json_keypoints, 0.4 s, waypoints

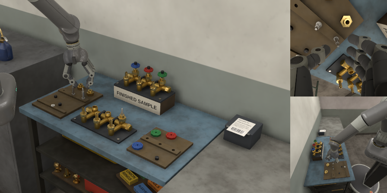R 433 356 110, 14 -3 -99, 97 -18 14, 37, tips 0 -31 176, 30 29 178, 0 29 179, -30 29 178. Base. Camera 324 -1283 917, 22 85 -48, 97 -24 2
{"arm": {"points": [416.1, 359.1, 228.4, 404.7, 360.8, 105.5, 460.6, 350.3, 113.6], "thumb": [0.0, -31.4, 176.0], "index": [30.3, 28.7, 177.9], "middle": [0.0, 29.3, 178.6], "ring": [-30.3, 28.9, 178.0]}, "base": [0.0, 0.0, 0.000]}

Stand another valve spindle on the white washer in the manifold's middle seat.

{"arm": {"points": [416.2, 357.8, 208.4, 414.3, 358.0, 87.0, 451.0, 351.0, 92.3], "thumb": [0.0, -19.4, 176.0], "index": [30.3, 16.8, 177.9], "middle": [0.0, 16.3, 177.6], "ring": [-30.3, 16.9, 178.0]}, "base": [-0.1, 0.0, 0.000]}
